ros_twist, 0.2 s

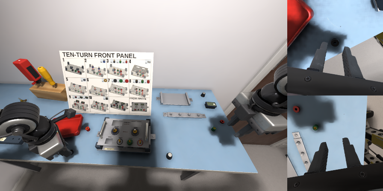R 299 -309 132, 1 0 -100, -100 -6 -1, 30. L 261 289 44, 0 1 -100, -73 -68 -1, 31. Base. Head 0 46. Camera 121 0 474, 70 0 -72, 0 -100 0

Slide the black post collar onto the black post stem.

right_twist: {linear: {x: 0.000, y: 0.000, z: 0.000}, angular: {x: 0.00, y: 0.00, z: 0.00}}
right_gripper: {position: 0.030}
left_twist: {linear: {x: 0.002, y: -0.004, z: -0.046}, angular: {x: 0.00, y: 0.00, z: 0.00}}
left_gripper: {position: 0.031}
cmd_vel: {linear: {x: 0.000, y: 0.000}, angular: {z: 0.00}}
head: {pan: 0.00, tilt: 0.00}
